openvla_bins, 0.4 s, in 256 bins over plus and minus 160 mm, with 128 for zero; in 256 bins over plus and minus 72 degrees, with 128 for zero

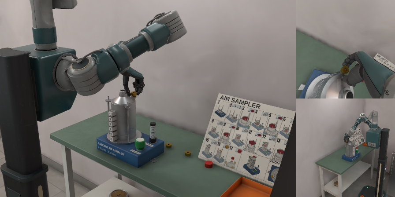R -70 -26 1537, 1 94 35, 81 -21 55, 26, tips 15 28 124, 24 68 125, 6 70 125, -10 40 66, -22 39 60. Base. Camera 772, -1 -94 -35

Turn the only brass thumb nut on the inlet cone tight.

128 128 128 128 134 130 9 131 155 115 127 114 123 127 115 122 128 128 124 128 128 126 128 128 128
